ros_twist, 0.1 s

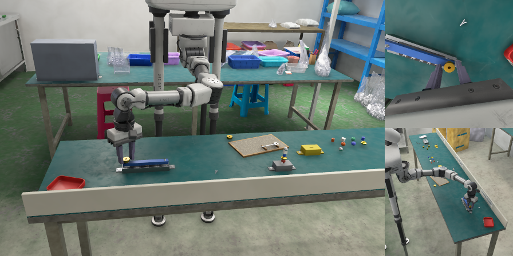R 760 -306 904, 1 -1 -100, 56 -83 1, 34. Base. Camera 1729 -234 1502, -88 15 -44, 15 99 4

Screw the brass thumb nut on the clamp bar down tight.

twist: {linear: {x: 0.000, y: 0.000, z: 0.000}, angular: {x: -0.01, y: 0.02, z: 2.14}}
gripper: {position: 0.034}
cmd_vel: {linear: {x: 0.000, y: 0.000}, angular: {z: 0.00}}
